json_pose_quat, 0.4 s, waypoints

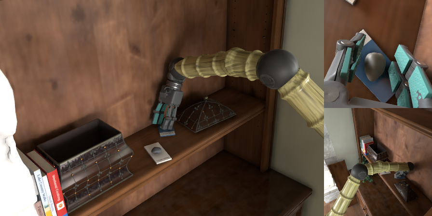R 788 -668 1333, 33 31 -89, 70 -72 1, 49. Camera 680 649 2121, 7 -87 -48, -100 -5 -6
{"arm": {"position": [0.788, -0.668, 1.333], "rotation": [0.081, -0.901, -0.367, -0.217], "gripper": 0.049}}

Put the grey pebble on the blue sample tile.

{"arm": {"position": [0.788, -0.668, 1.346], "gripper": 0.050}}
